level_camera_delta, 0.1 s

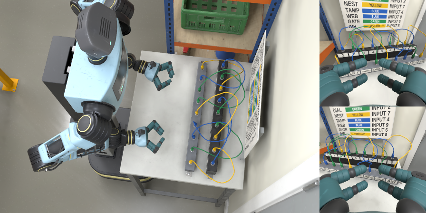R -50 1682 457, 98 21 8, 8 0 -100, 20, tips 19 -18 109, 19 18 109, -19 18 109, -19 -18 109. L -12 1693 720, 91 21 -35, -36 0 -93, 20, tips 19 18 109, 19 -18 109, -19 -18 109, -19 18 109. Base. Camera 1849, -4 94 33, 100 4 0

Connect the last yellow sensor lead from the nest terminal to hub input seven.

done
